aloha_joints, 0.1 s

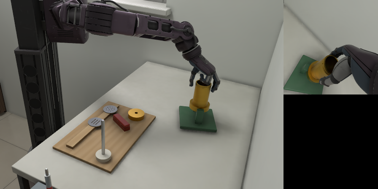R joints 113 60 -123 86 72 -54 55, 582 -375 147, -1 0 -100, 94 -35 -1, 62, tips 12 2 105, 20 77 105, 5 77 106, -8 34 53, -18 33 47. Torso joints 588. Base. Camera 335 -1200 569, 4 87 -49, 100 -1 6
[1.966, 1.046, -2.139, 1.495, 1.263, -0.935, 0.954, 0.78, 0.012, 0.002, 0.105, 0.020, 0.077, 0.105, 0.005, 0.077, 0.106, -0.008, 0.034, 0.053, -0.018, 0.033, 0.047, 0.588, 0.000, 0.000, 0.000]

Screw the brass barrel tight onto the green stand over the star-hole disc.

[1.894, 1.099, -2.038, 1.373, 1.630, -0.795, 0.190, 0.77, 0.012, 0.002, 0.105, 0.020, 0.076, 0.105, 0.005, 0.077, 0.106, -0.008, 0.034, 0.055, -0.018, 0.033, 0.048, 0.588, 0.000, 0.000, 0.000]
